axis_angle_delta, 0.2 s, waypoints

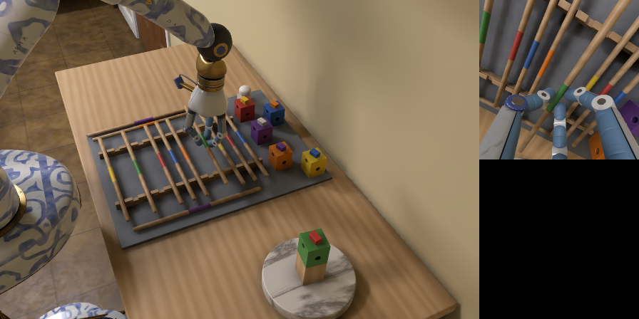R 535 103 79, -12 0 -99, 99 -1 -13, 15, tips 0 -14 148, 13 9 147, -13 9 147. Base. Camera 272 -706 807, 29 67 -68, 92 -40 0

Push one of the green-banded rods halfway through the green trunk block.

position: 2.7 -5.0 1.6; rotation: -0.09 -0.70 -0.71 2.8; gripper: 1.2; thumb: 0.0 0.2 -0.1; index: 0.0 -0.1 0.0; middle: 0.0 -0.1 0.0
base: 0.0 0.0 0.0
